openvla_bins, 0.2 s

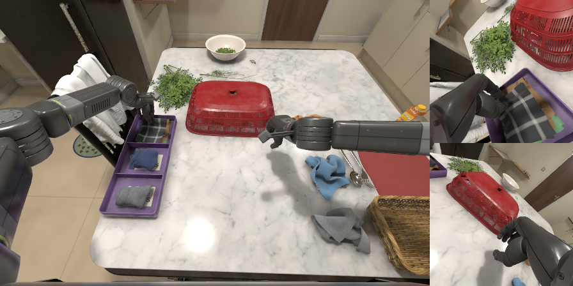R 190 -10 634, -1 51 86, -10 -86 51, 26, tips 15 27 124, 21 67 125, 4 68 125, -13 68 122, -28 70 110. L -275 -100 807, -2 72 69, -10 69 -72, 0, tips 16 -38 124, 20 -52 126, 5 -52 126, -13 -47 122, -28 -49 109. Base. Head 0 52. Camera 641, 0 -60 -80

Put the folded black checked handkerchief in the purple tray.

128 128 128 128 128 128 68 128 128 128 128 128 128 128 128 128 128 128 128 128 128 128 129 128 129 143 130 127 0 125 144 138 129 116 134 127 120 131 128 123 128 127 125 128 128 128 128 128 128
